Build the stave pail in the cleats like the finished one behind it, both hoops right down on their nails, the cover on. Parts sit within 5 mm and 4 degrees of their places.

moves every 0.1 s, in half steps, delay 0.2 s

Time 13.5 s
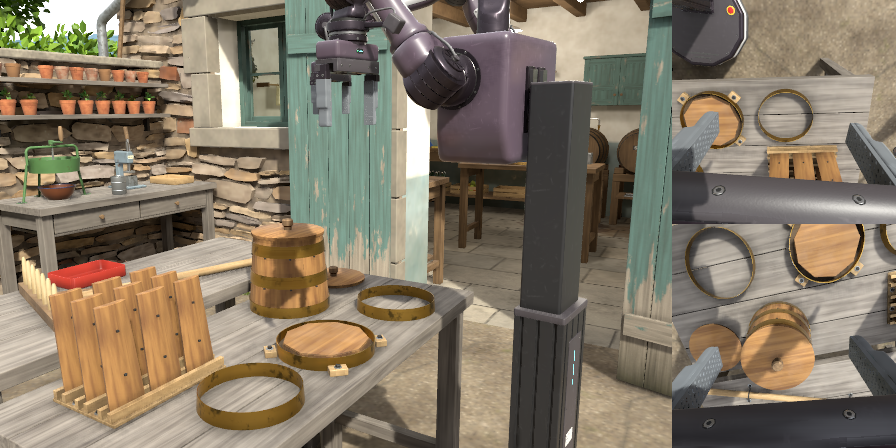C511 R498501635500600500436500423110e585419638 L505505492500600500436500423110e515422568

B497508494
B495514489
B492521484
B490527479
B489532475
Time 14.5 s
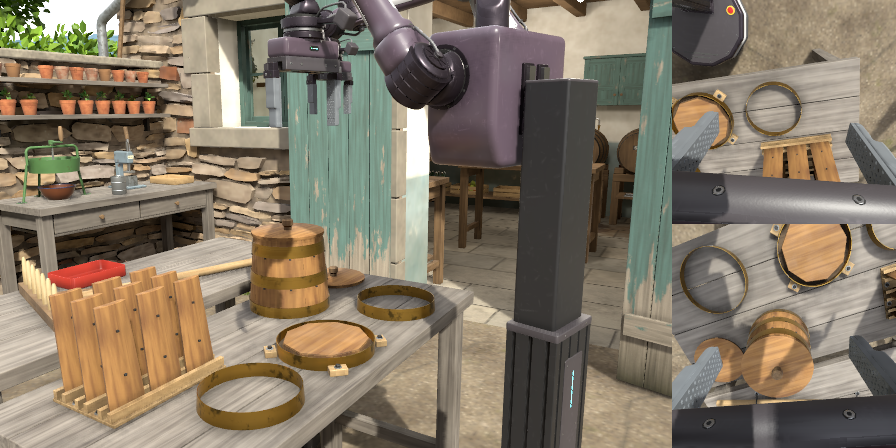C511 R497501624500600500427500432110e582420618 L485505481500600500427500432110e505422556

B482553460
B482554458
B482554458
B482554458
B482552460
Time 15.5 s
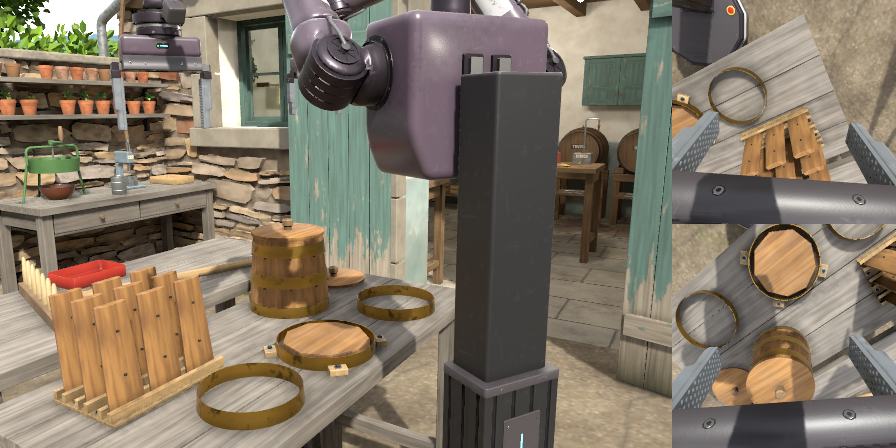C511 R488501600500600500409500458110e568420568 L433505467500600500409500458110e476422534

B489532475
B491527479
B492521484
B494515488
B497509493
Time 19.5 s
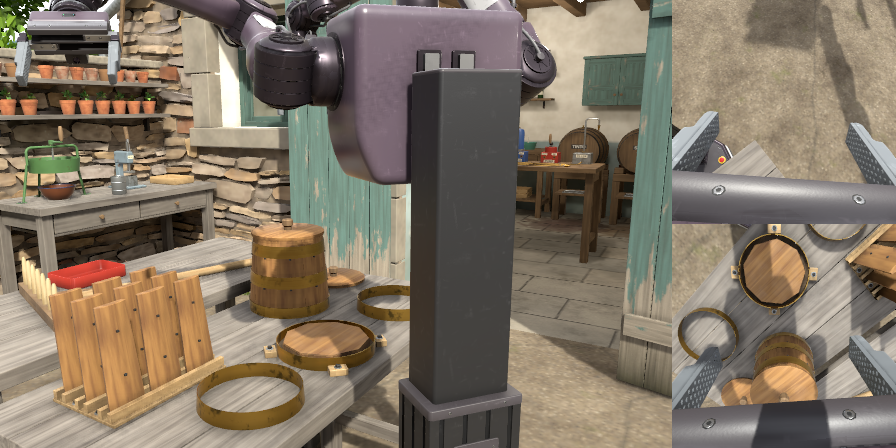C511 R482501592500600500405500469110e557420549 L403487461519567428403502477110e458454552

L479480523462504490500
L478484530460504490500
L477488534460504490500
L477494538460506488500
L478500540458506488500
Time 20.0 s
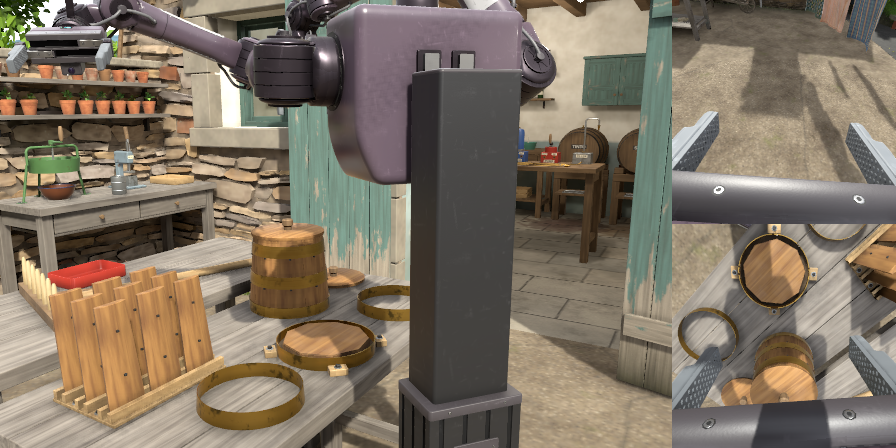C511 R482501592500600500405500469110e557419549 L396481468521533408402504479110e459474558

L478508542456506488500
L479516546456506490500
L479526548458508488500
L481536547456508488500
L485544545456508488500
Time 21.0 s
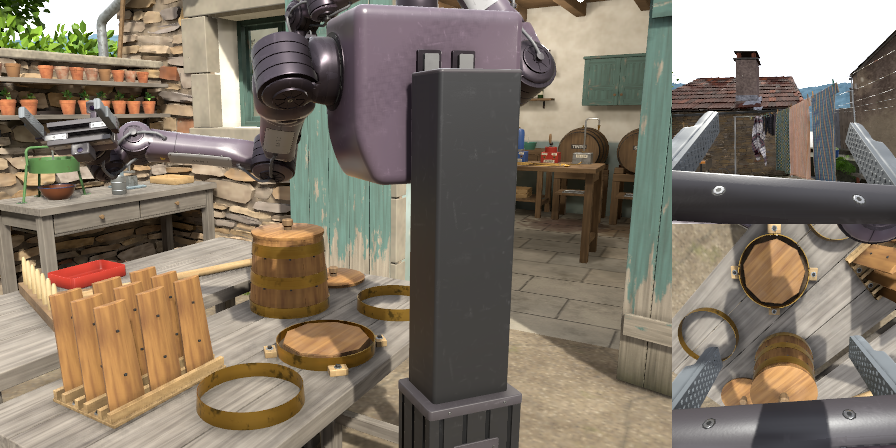C511 R482501592500600500405500469110e557419549 L384498493505449414401511488110e468522550

L489504508461520508500
L485480510460524514500
L483456523460530518500
L486438543459538520500e495554414
L494432566457546521500
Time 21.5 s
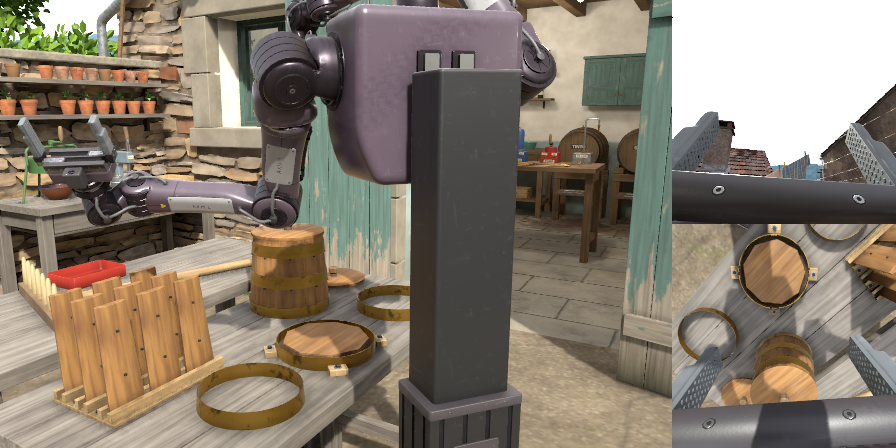C511 R482501592500600500405500469110e557419549 L380500497497420440400500504110e471542532

L508436590452550517500
L521450614448552514500
L536472632445554510500
L552498644444556506500e490514392
L573528651440558503500e490506392
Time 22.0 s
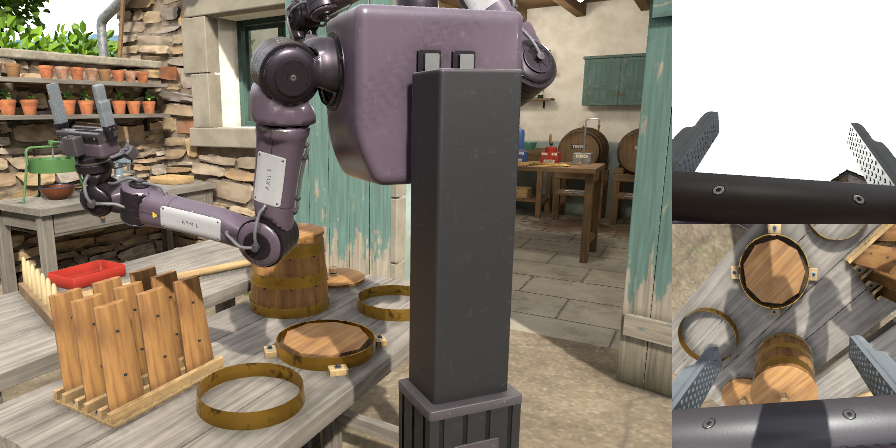C511 R482501592500600500405500469110e557420549 L381485522494402483413497550110e469555505

L595560649437558499500e489498388
L619590644433558498500e485486387
R504498497 L649620639427558497500e477474390
L679650637418552504500e458464399
L683658628417538525500e429458430
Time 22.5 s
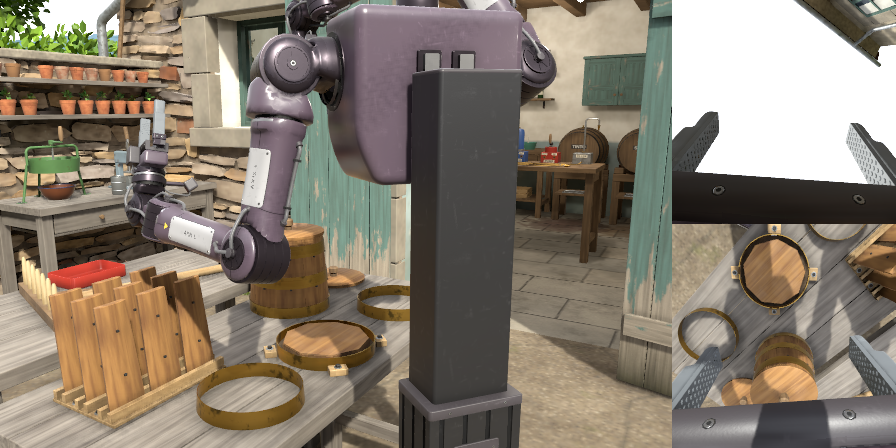C511 R482501592500600500405500469110e557420549 L406501563502410543452537579110e467556474

L650640611429518553500e405458474
L596614597447500579500e394460510
L545590584464492596500e394458532
L509572571473490605500e399452542
L482562557482492608500e409446542
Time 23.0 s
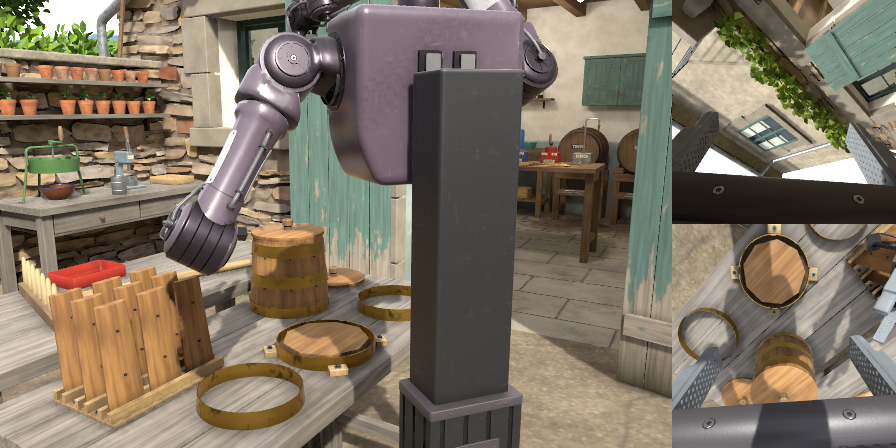C511 R482501592500600500405500469110e557420549 L444539594538463585441561553110e449546460

L466554544488496609500e419446543
L460546530492504606500e431446541
L465542520495512600500e445452539
L472536512498518591500e457458537
L485532506501526585500e467464535
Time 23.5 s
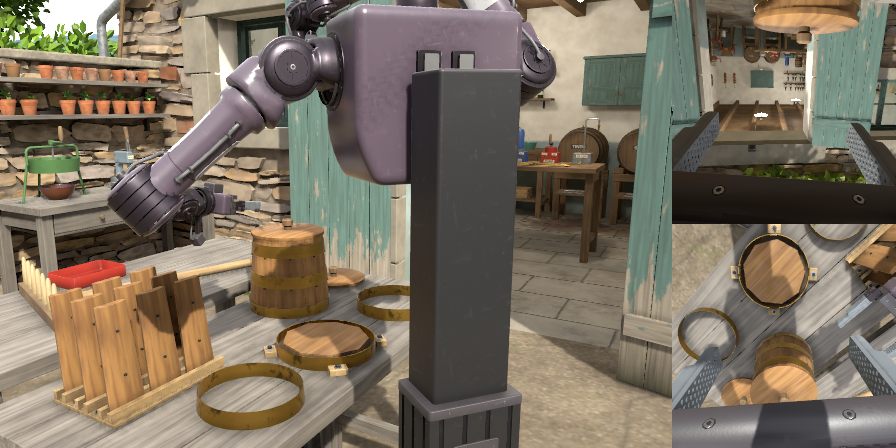C511 R482501592500600500405500469110e557420549 L437556607545519587413486548110e426532471

L498528500504534578500e473470536
L512524496505540570500e479476538
L525522492506546566500e484480539
L533518491507550562500
L539516488509554557500
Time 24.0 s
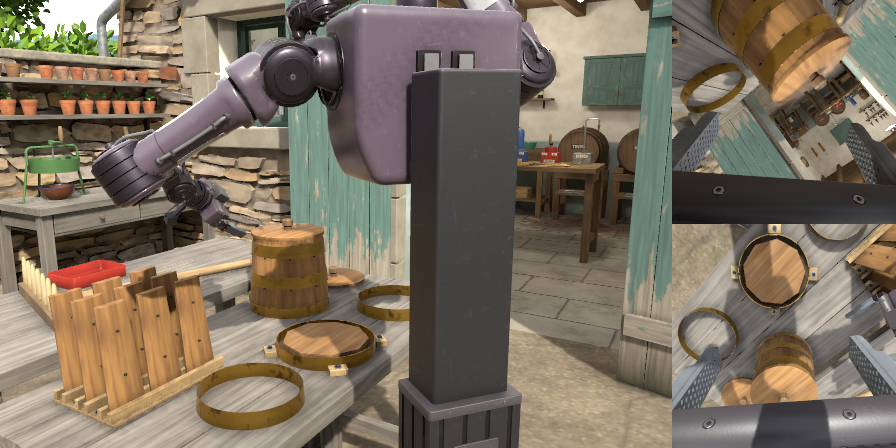C511 R482501592500600500405500468110e557419549 L437566607544552573472431566110e416521482

L536516482508558553500e486476543
L529514479507556547500e486472541
L519512477506552542500e485468537
L512512472506550540500e487466532
L503510469503548536500e490470528
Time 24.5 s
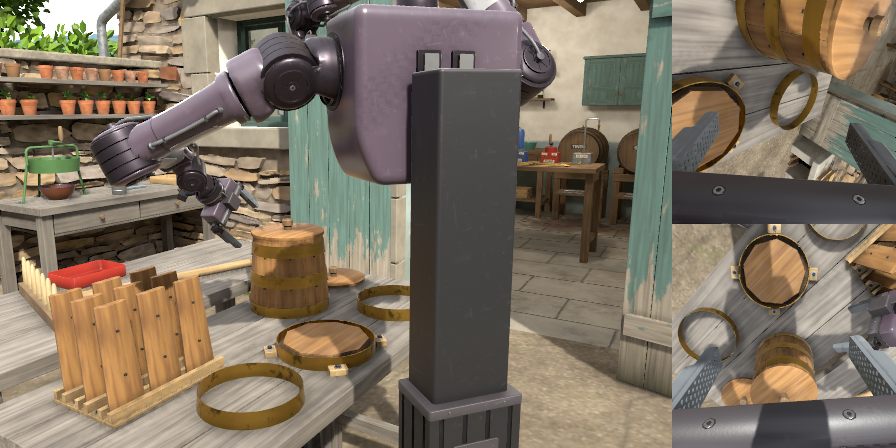C511 R482501592500600500405500469110e557419549 L444570604547568556536427559110e413516489

L497508468503546532500e490468526
L489508467503544532500e491468520
L483506466501542530500e493468519
L481506467500540526500e493466517
L477504465500538524500e494470513
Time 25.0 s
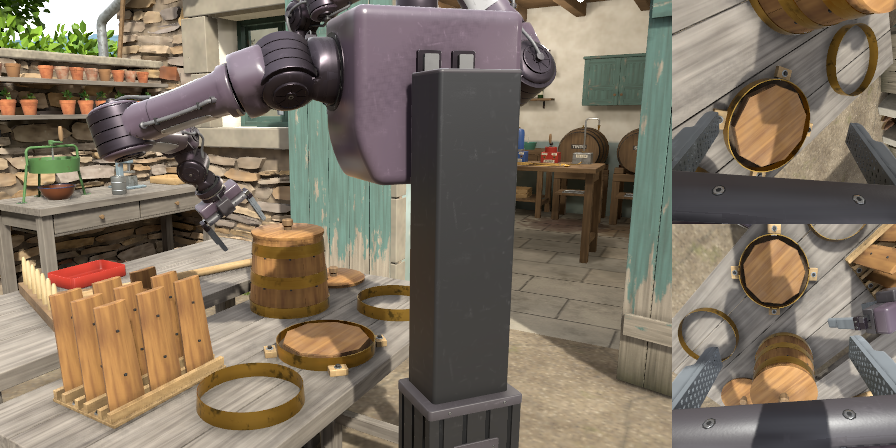C511 R482501592500600500405500468110e557419549 L442574595543582538578445530110e409506495

L472502464499536522500e495474509
L470500464497534521500e496472511
L468500464497532521500e496472511
L468498464497530519500e497476507
L470498464496528517500e497476507
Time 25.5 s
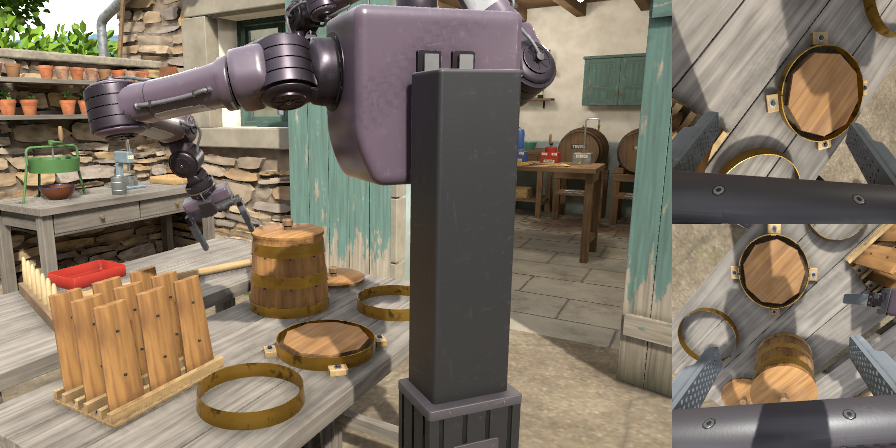C511 R482501592500600500405500469110e557420549 L434575586535591523594465499110e407497497

L470496464496526515500e497478507
L471494466496526513500e499482504
L471496466496524511500e499484504
L473496466495522509500e498482502
L475494469495520509500e500482500
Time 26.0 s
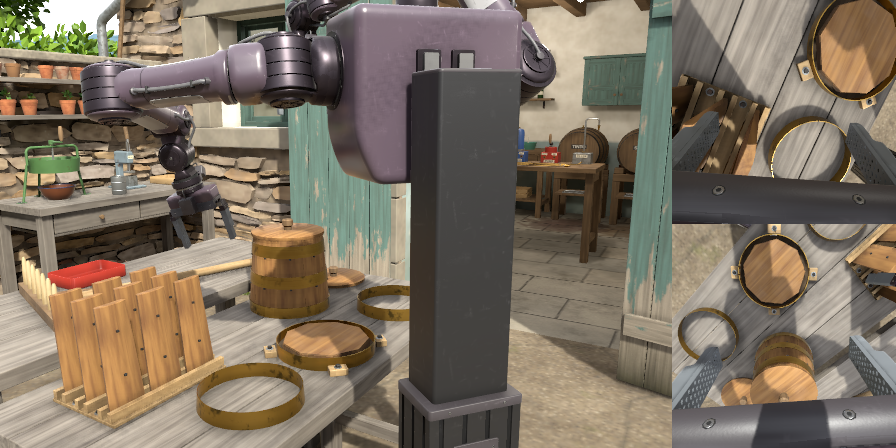C511 R482501592500600500405500469110e557419549 L423575576525596511594479473110e406489496

L475492471495518509500e499484504
L478492473495516507500e499486506
L480492475495516507500e501490504
L482494474497514507500e498490500
L484494476497512505500e498490500
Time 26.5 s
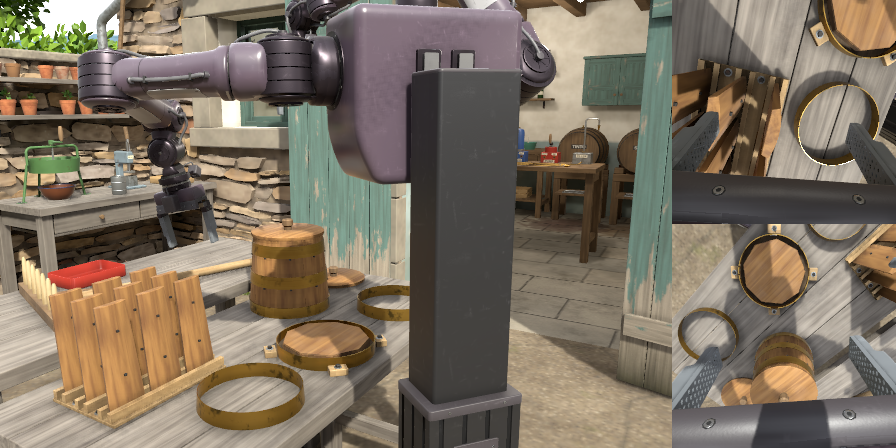C511 R482501592500600500405500469110e557419549 L417573569520598504589483459110e406485495

L487494478496510503500e498490502
L489494481496510503500
L492494485496508503500
L494496487498506502500
L494496489498506502500
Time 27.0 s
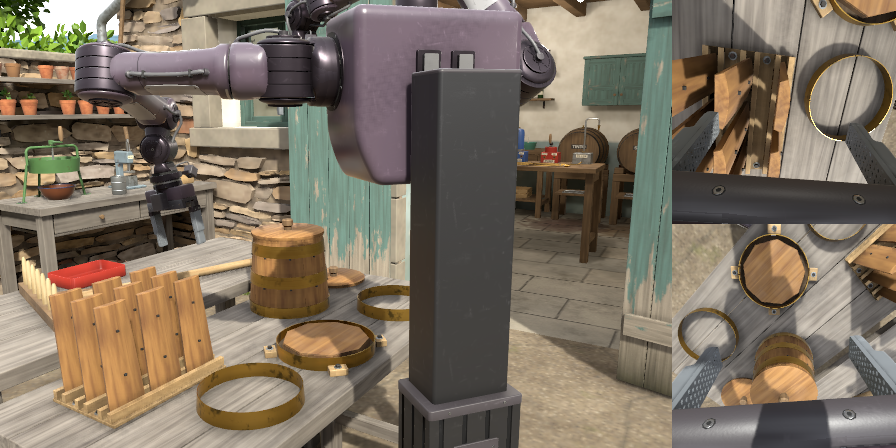C511 R482501592500600500405500469110e557419549 L412572563517599498585485449110e406483494

L497496490498504502500
L499496494
L501496496500502500500
hold
hold
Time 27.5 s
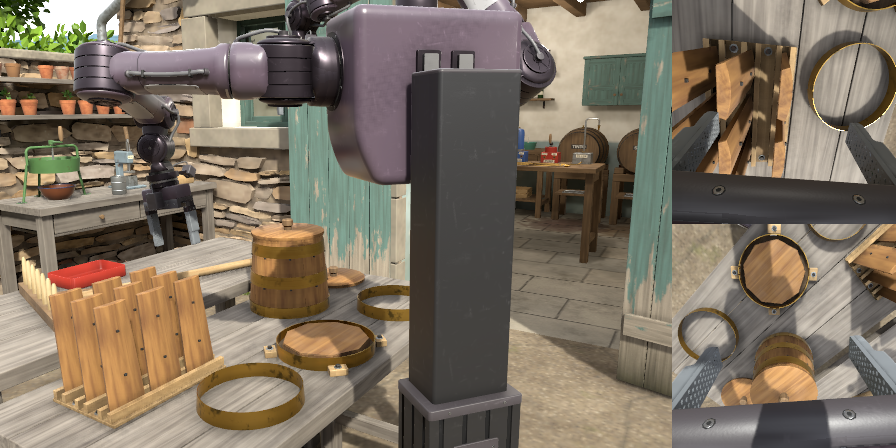C511 R482501592500600500405500469110e557419549 L410572561515599496583485447110e406483493

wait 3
L506498497
Le501492506
L506496497
hold
L504498497
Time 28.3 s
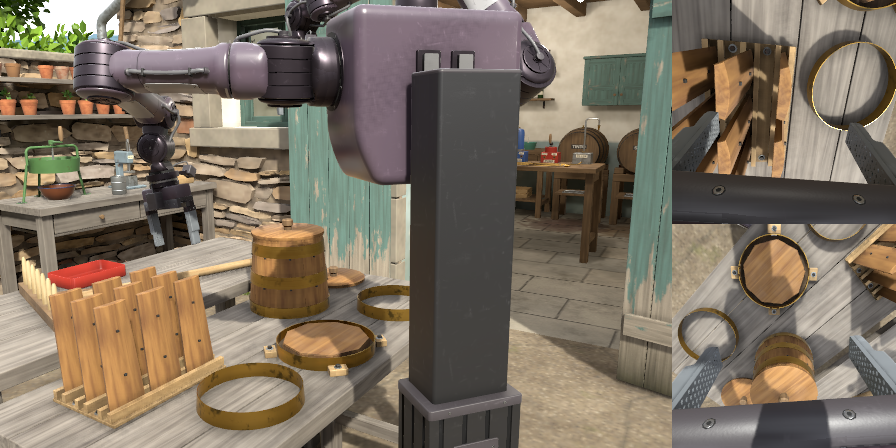C511 R482501592500600500405500469110e557419549 L410572561516599497583485446110e406482493

R504500497 L502498498500500500460
R508504499500504500500 L504500497500500500460
R516514500500510500500 L504502497500500500460
R537534504500522500500 L504504499
R556556510500534500500 L506508499500500502460e501492510
R573574515500546500500 L508512499500500502460
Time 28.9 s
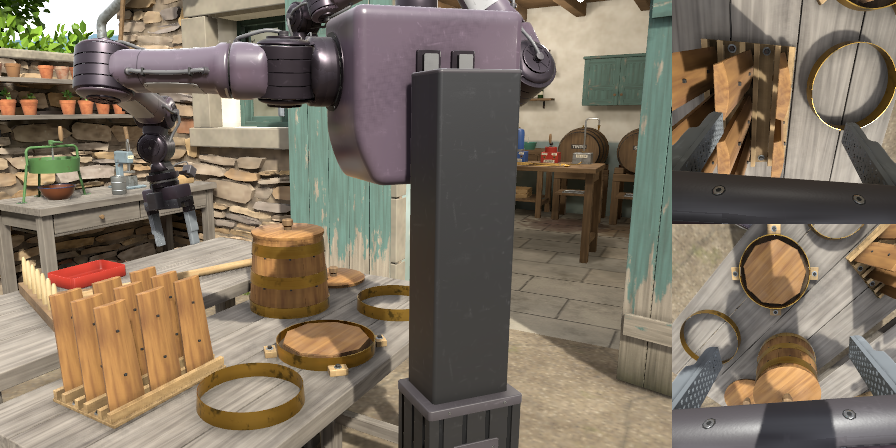C511 R483502592500600500404500472110e558419549 L411572561516599496583485446096e406482493

R583586516500554500500 L508512499500500500474
R583588516500556500500e544524566 L506514497
R583590516500556500500e553540581 L506514497
R583590516500554500500e557552584 L506514497
R583588516502554500500e564568587 L506514497
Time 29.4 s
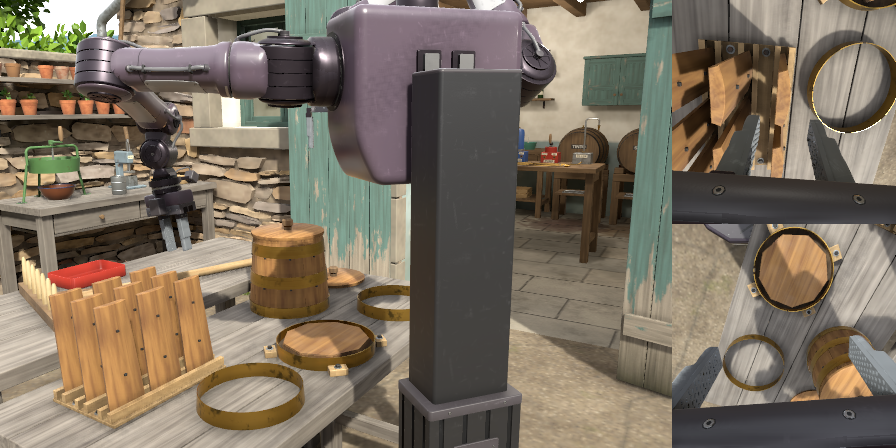C511 R502523596500600499401500516110e570422562 L412575561515599496583485446041e406481494

R585586515502556500500e572584586 L506512497
R589580515500558500500e576588571 L506512497
R596566518500564500500e584582550 L506514497
R604552521500570500500e596576530 L506514497
R612538521500576500500e607574512 L506512497
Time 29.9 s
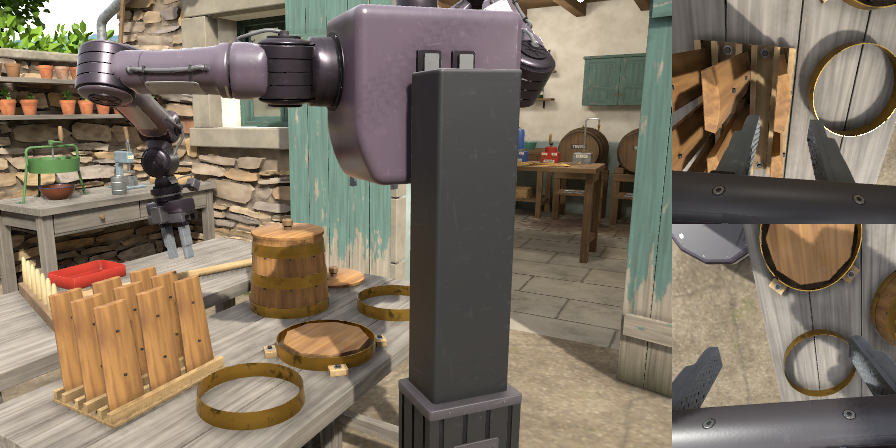C511 R525548601500600500424500565110e591441584 L412580561516599496583485446041e406482495

R619526522500578498500e606558492 L506512497
R621522522500580500500e597542475 L506512497
R619522524502582500500 L504512497
R619522524500582500500 L504518497
R619524524500580498500 L506530497
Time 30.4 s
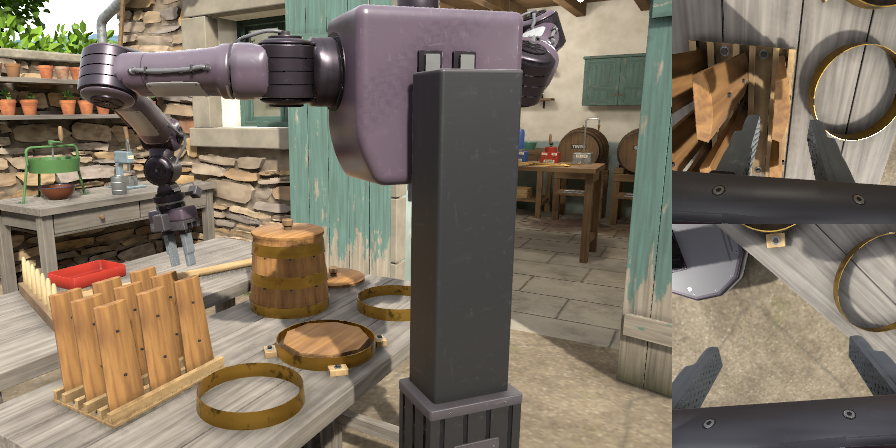C511 R560559608499600499496501600110e626460582 L413584560515599496583485446041e406484496

R617524525500580498500e572550453 L508538497
R619522524500580500500 L508542497
R621522524500580500500 L508540497
R617522523500578498500 L508538497
R604520519502572498500 L504532497
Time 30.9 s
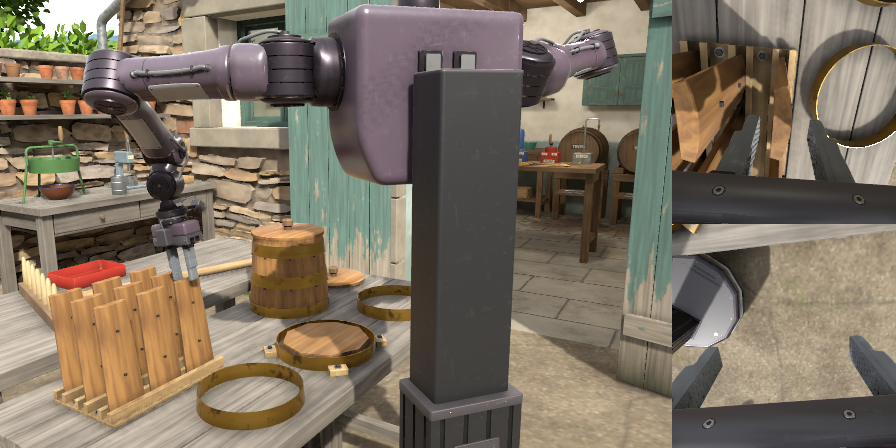C511 R593566615499600499568501573110e647474567 L415594560515599496583485446041e406487499

R585516515502560498500 L502524498
R554510512500538498500 L502514498
R525502506500518500500 L500506498500500502460
R508498501 L500502498
R502498498
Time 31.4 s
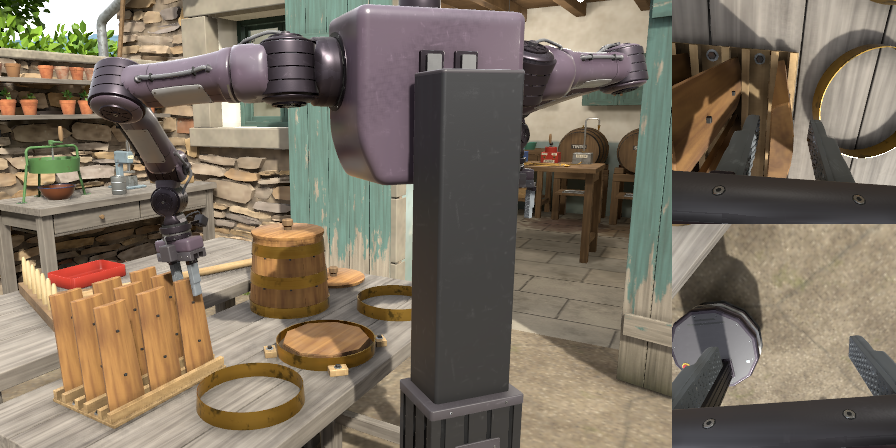C511 R615571619500600499596501529110e652479560 L416601560515599496583485446041e407489501

hold
hold
hold
hold
hold
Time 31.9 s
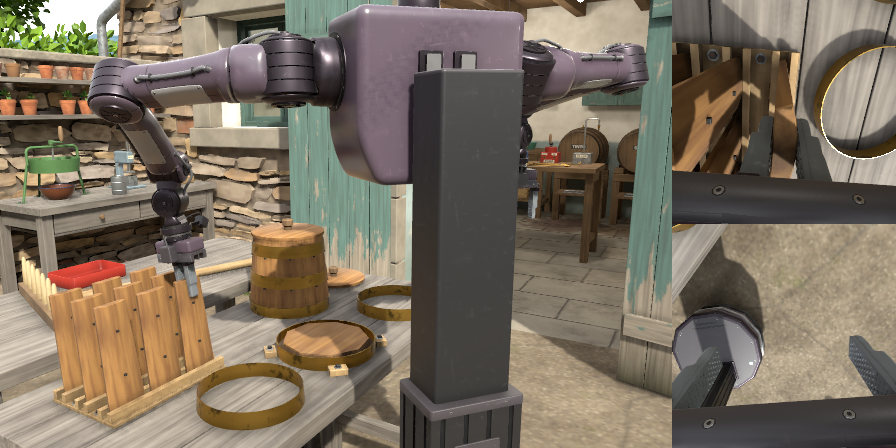C511 R616571620499600500596501526110e652479559 L416601560514599496583486446017e407490501

L500496498
L500486498
L498470500
L492440503
L491418505
L501422506
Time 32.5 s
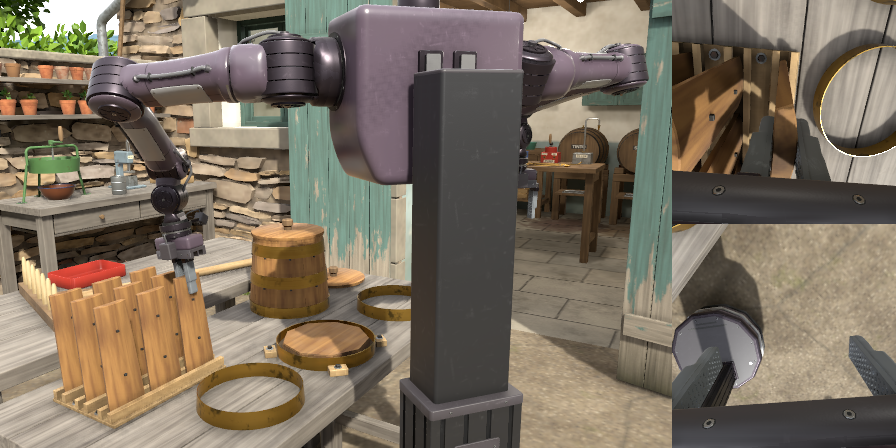C511 R616571620500600500596501526110e652479559 L415598560515599496583486446016e407489500

L519440507
L550468513
L580490520
L590500521500494500500
L589500525502488500500
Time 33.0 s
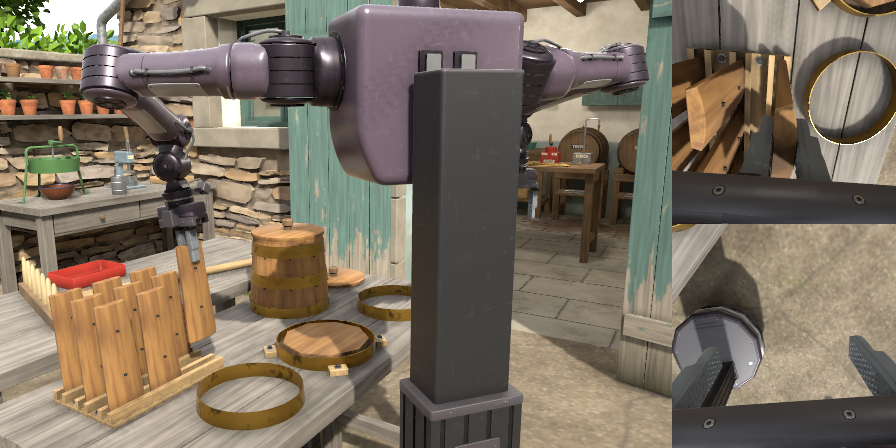C511 R616571620500600500596501526110e652479560 L419582563514599496583486446016e406484497

L594500530502478500500
L603502537500470500500e517504560
L611502540500464502500
L616502543502462502500
L618504543502464502500
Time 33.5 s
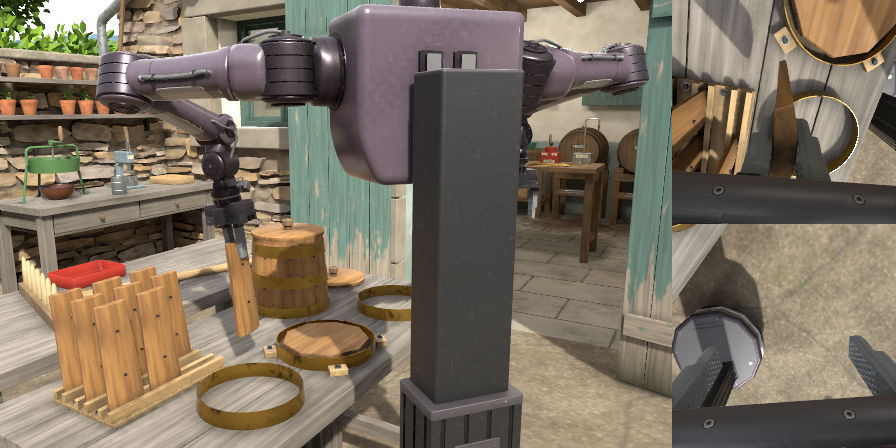C511 R616571620499600500596501526110e652479560 L446582571514599499591486460016e409486509

L618504543500464502500
L616502543500462502500
L614500543500462502500e570516589
L609502540500464502500e577512583
L603502537500468502500e582520573
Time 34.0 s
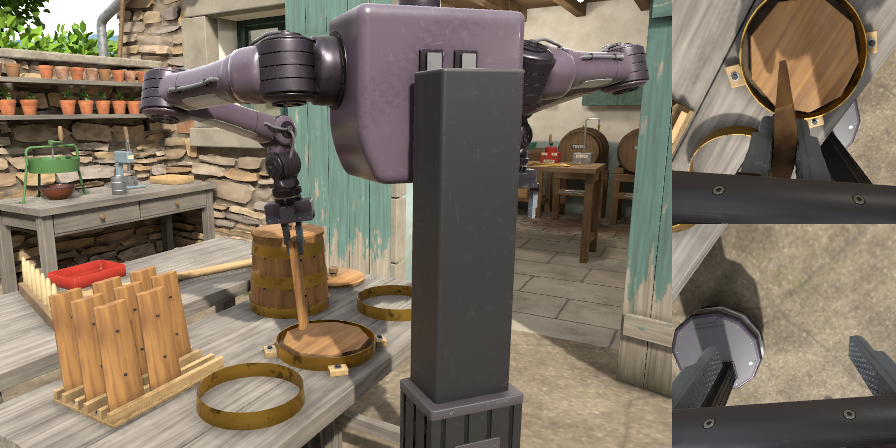C511 R616571620499600500596501526110e652479559 L482584585511599504599490498016e425492537

L587506527502476502500e575518557
L569510518502484502500
L559516513
L552520510
L546518507
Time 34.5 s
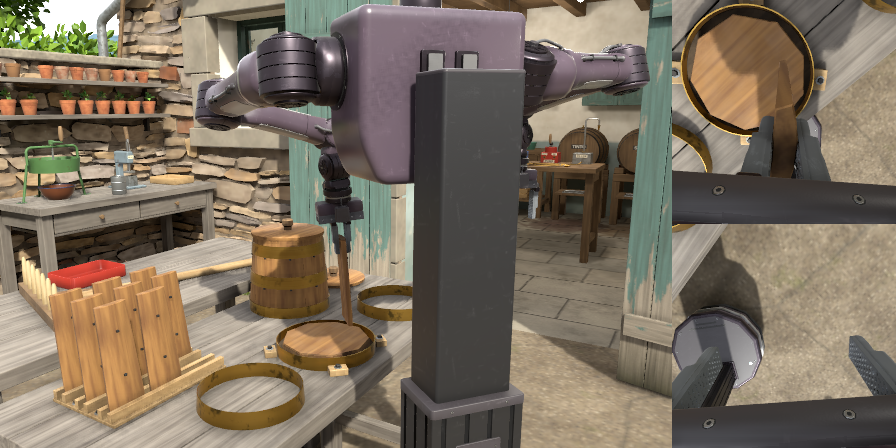C511 R616571620499600500596501526110e652479559 L505586593507600507598492520016e441496550

L537514504
L523508503
L510502500
hold
hold
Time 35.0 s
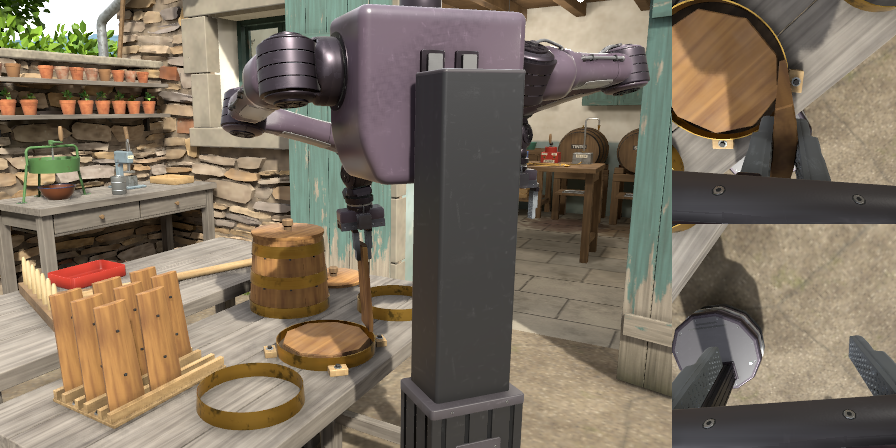C511 R616571620499600500596501527110e652479559 L517591596507600507598492521016e452499554

hold
hold
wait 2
L497498496
R497496494 L493498495
hold
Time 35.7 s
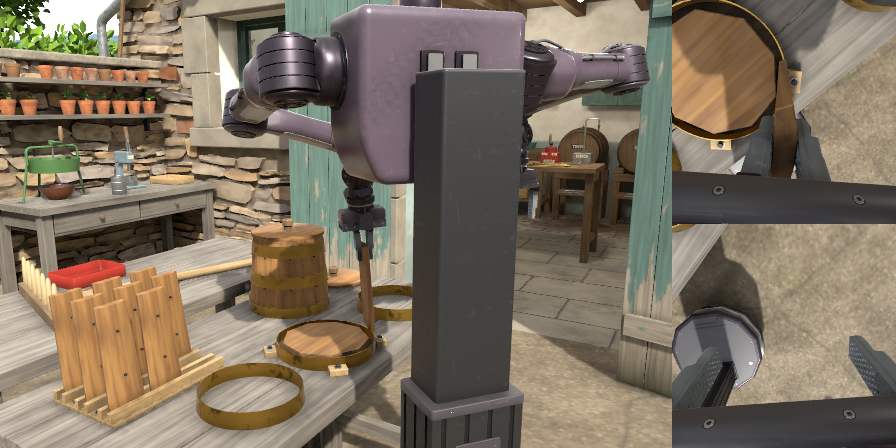C511 R616571620499600500596501527110e652479559 L518591596507600507598492520016e452499555

R497496494
L500498498
hold
L500498498500498500500
L498502498500496500500
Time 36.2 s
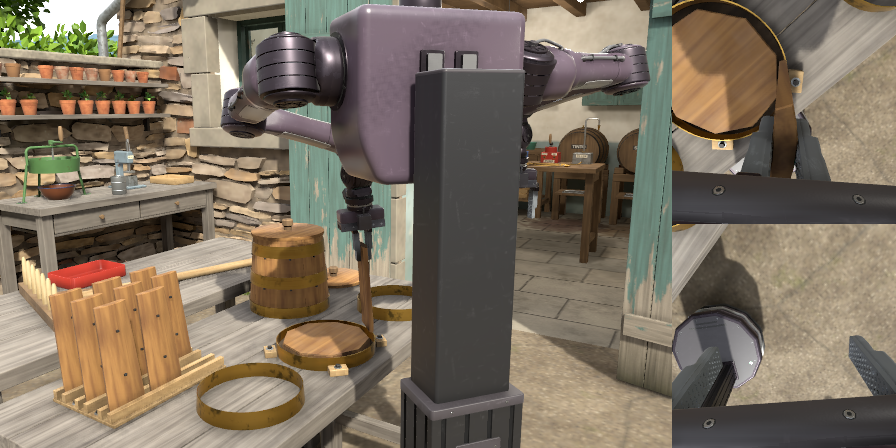C511 R616571620499600500596501526110e652479559 L517591596507599507598492520016e452499554

L496506501500494498500
L494508503500492498500
L494508503500492500500
L496506501500494500500
L498506500500494500500
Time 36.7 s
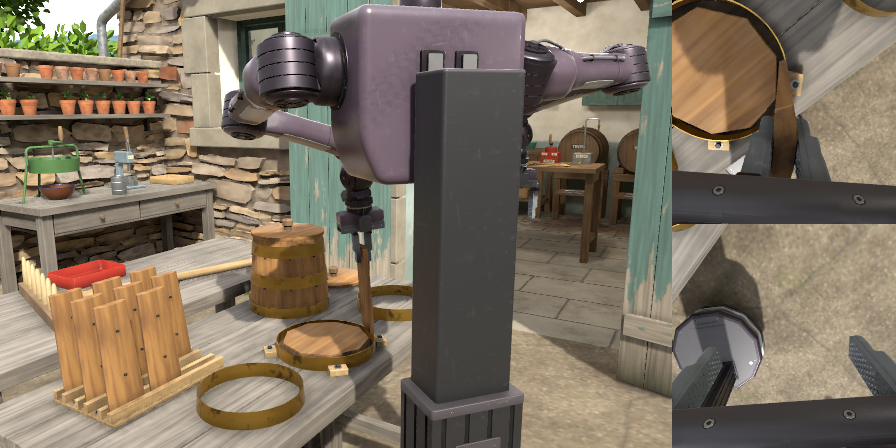C511 R616571620499600500596501526110e653479559 L516593597507599507596491525016e452500554

L498508500
L500508498
L499508496
L499508496
L499508496
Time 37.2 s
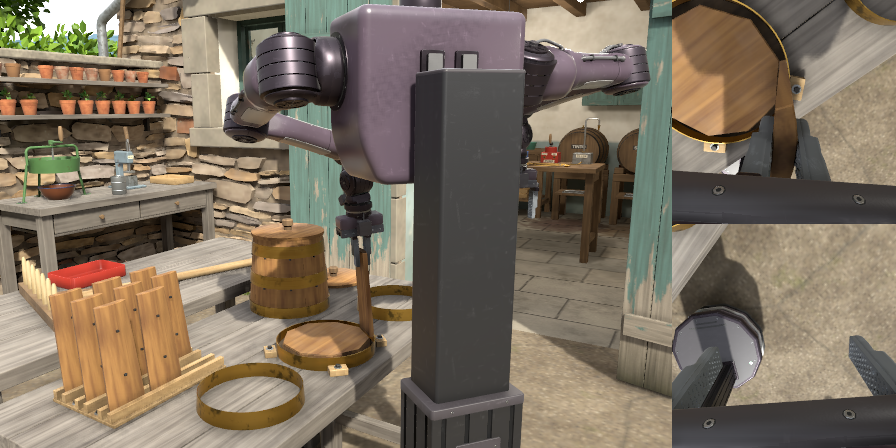C511 R616571620499600500596501527110e653479559 L516596598507600507595491529016e453502554

L500508498
L500508498
L499508496
L497508496
L498508498
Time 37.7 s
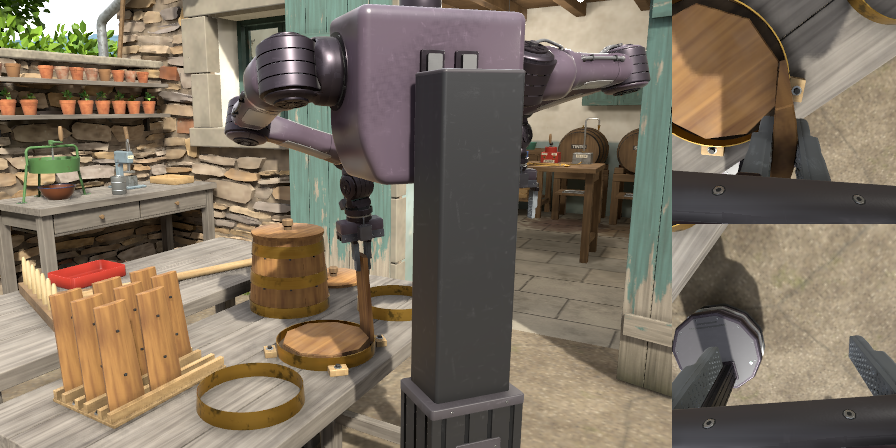C511 R616571620499600500596501526110e653479559 L516599598507600507595491529016e454504554

L500508498
L499506496
hold
hold
L497502496500500500524
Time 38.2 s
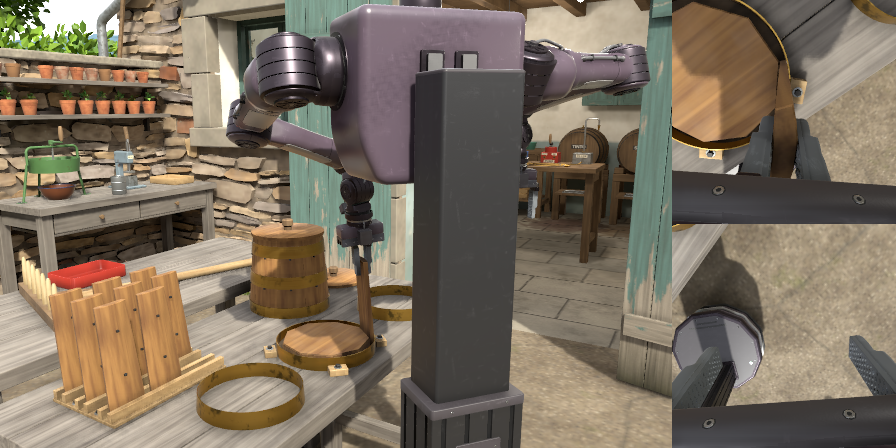C511 R616571620499600500596501526110e653479559 L516601598507600507595491529016e455505554

hold
hold
hold
L500500498
hold
L499494496
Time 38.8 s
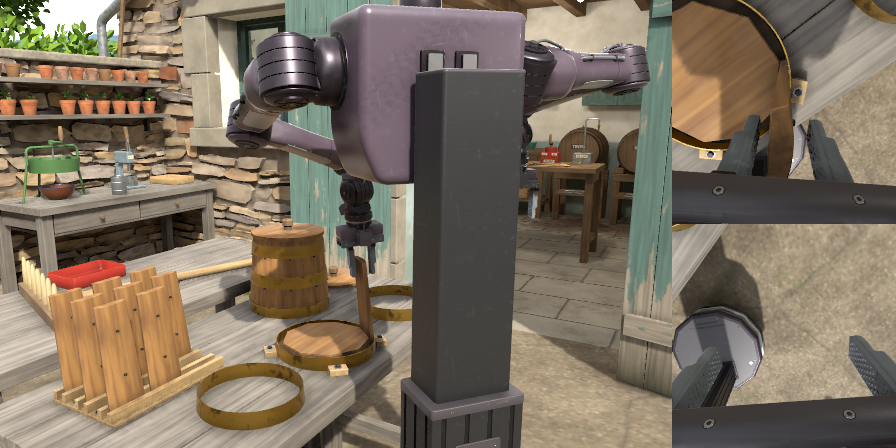C511 R616571620499600500596501526110e652479559 L516601598507600507595491529040e454505554

L497484496
L495464495
L495438493
L493422491
L493424491
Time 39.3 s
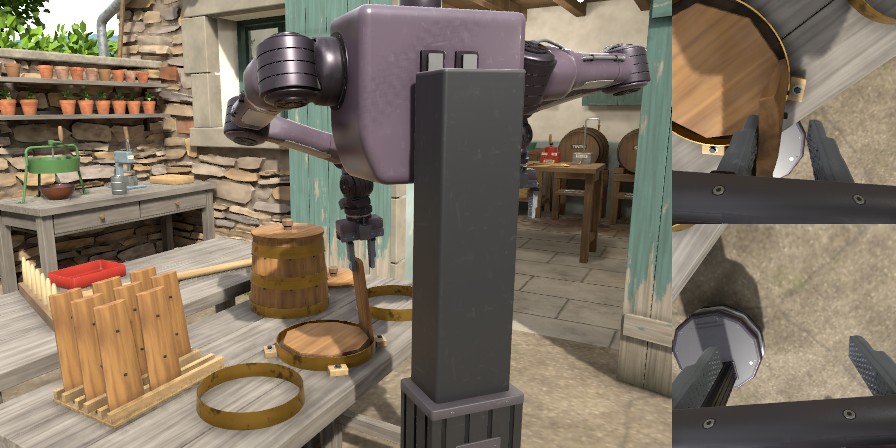C511 R616571620499600500596501526110e652479559 L516596597507600507595491529040e453503554

L487442492e488454504
L472470490500504500500e482456499
L452490487500510498500
L422500479500516498500
L397504475500522498500
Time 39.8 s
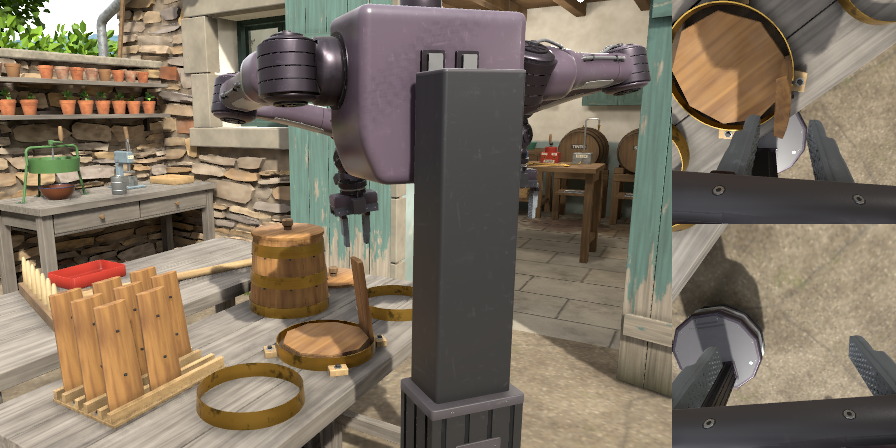C511 R616571620499600500596501526110e652479559 L511581596507599507596491526040e447492554

L387504473500524498500
L384502471500524498500
L384502469500524498500
L384502471500526498500e443482434
L384502471500526500500e454480438
